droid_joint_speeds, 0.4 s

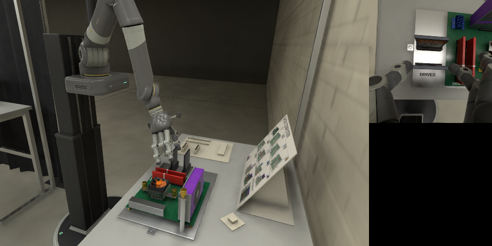R joints 33 45 17 133 17 -28 62, 535 -116 112, 47 -5 -88, 1 -100 6, 77, tips 0 -51 176, 30 103 173, 0 49 178, -30 103 172. Torso joints 958. Base. Camera 856 -947 566, -29 89 -34, 94 33 3

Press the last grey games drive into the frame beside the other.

[0.00, -0.13, 0.01, 0.04, 0.00, 0.10, -0.02, 0.47, 0.000, 0.000, 0.000, 0.000, 0.028, -0.023, 0.000, 0.000, 0.000, 0.000, 0.026, -0.020, 0.000, 0.000, 0.000, 0.000]
